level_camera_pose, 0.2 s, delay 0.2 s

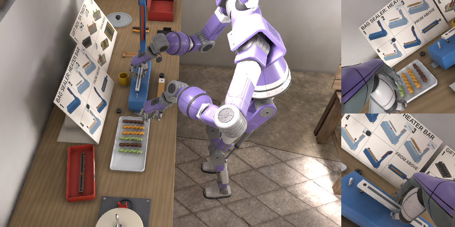R -118 1164 1332, 0 100 1, -100 0 3, 14, tips 16 31 124, 24 61 125, 6 60 125, -10 42 59. L -40 1149 1027, 0 100 0, 100 0 -3, 32, tips 15 -23 124, 24 -70 125, 6 -70 125, -10 -40 66. Base. Camera 2032, 3 74 68, 100 -4 0
R470791583500600501400500503014t500500500i500500500m500500500r500500500 L490787507500600500600500497032t500500500i500500500m500500500r500500500 B500500500

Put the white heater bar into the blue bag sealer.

R471794583500600501400500503000t500506499i499497499m500498499r500499501
